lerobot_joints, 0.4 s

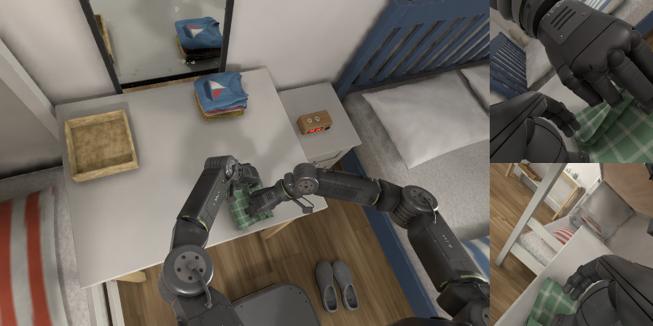R joints 62 26 -79 87 94 -51 -42, 486 35 858, -2 13 -99, 0 99 13, 25, tips 13 20 105, 20 58 105, 5 58 105, -9 34 55, -18 32 50. L joints 84 20 -109 61 -50 50 113, 578 39 856, -2 3 -100, 0 100 3, 26, tips 13 -20 104, 20 -58 105, 6 -59 106, -8 -34 55, -18 -33 50. Torso joints 723. Base. Camera 339 274 1748, 32 -27 -91, -35 -93 15
{"right_j1.pos": 61.7, "right_j2.pos": 26.0, "right_j3.pos": -78.9, "right_j4.pos": 86.6, "right_j5.pos": 93.9, "right_j6.pos": -50.7, "right_j7.pos": -42.4, "right_grip.pos": 31, "right_thumb_x.pos": 12.9, "right_thumb_y.pos": 20.5, "right_thumb_z.pos": 104.8, "right_index_x.pos": 20.2, "right_index_y.pos": 58.1, "right_index_z.pos": 105.3, "right_middle_x.pos": 5.2, "right_middle_y.pos": 58.3, "right_middle_z.pos": 105.5, "right_ring_x.pos": -8.6, "right_ring_y.pos": 33.8, "right_ring_z.pos": 55.1, "right_little_x.pos": -18.0, "right_little_y.pos": 32.5, "right_little_z.pos": 49.9, "left_j1.pos": 83.7, "left_j2.pos": 19.5, "left_j3.pos": -109.1, "left_j4.pos": 60.6, "left_j5.pos": -49.5, "left_j6.pos": 50.1, "left_j7.pos": 113.0, "left_grip.pos": 32, "left_thumb_x.pos": 12.8, "left_thumb_y.pos": -20.2, "left_thumb_z.pos": 104.5, "left_index_x.pos": 20.2, "left_index_y.pos": -58.4, "left_index_z.pos": 105.3, "left_middle_x.pos": 5.7, "left_middle_y.pos": -58.5, "left_middle_z.pos": 105.6, "left_ring_x.pos": -8.4, "left_ring_y.pos": -33.8, "left_ring_z.pos": 55.4, "left_little_x.pos": -17.8, "left_little_y.pos": -33.1, "left_little_z.pos": 49.8, "t1.pos": 723.1, "forward.pos": 0.0, "left.pos": 0.0, "turn_left.pos": 0.0}

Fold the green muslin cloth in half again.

{"right_j1.pos": 66.4, "right_j2.pos": 18.8, "right_j3.pos": -85.6, "right_j4.pos": 81.6, "right_j5.pos": 87.8, "right_j6.pos": -53.9, "right_j7.pos": -34.1, "right_grip.pos": 32, "right_thumb_x.pos": 12.9, "right_thumb_y.pos": 20.5, "right_thumb_z.pos": 104.8, "right_index_x.pos": 19.6, "right_index_y.pos": 58.8, "right_index_z.pos": 105.5, "right_middle_x.pos": 5.2, "right_middle_y.pos": 58.3, "right_middle_z.pos": 105.5, "right_ring_x.pos": -8.7, "right_ring_y.pos": 33.9, "right_ring_z.pos": 54.8, "right_little_x.pos": -17.3, "right_little_y.pos": 32.7, "right_little_z.pos": 49.1, "left_j1.pos": 78.9, "left_j2.pos": 23.4, "left_j3.pos": -105.2, "left_j4.pos": 60.0, "left_j5.pos": -46.8, "left_j6.pos": 49.3, "left_j7.pos": 105.4, "left_grip.pos": 32, "left_thumb_x.pos": 12.8, "left_thumb_y.pos": -19.8, "left_thumb_z.pos": 104.4, "left_index_x.pos": 20.2, "left_index_y.pos": -58.6, "left_index_z.pos": 105.4, "left_middle_x.pos": 5.8, "left_middle_y.pos": -59.4, "left_middle_z.pos": 105.7, "left_ring_x.pos": -8.4, "left_ring_y.pos": -33.8, "left_ring_z.pos": 55.5, "left_little_x.pos": -17.2, "left_little_y.pos": -33.3, "left_little_z.pos": 49.2, "t1.pos": 722.8, "forward.pos": 0.1, "left.pos": 0.1, "turn_left.pos": 0.0}
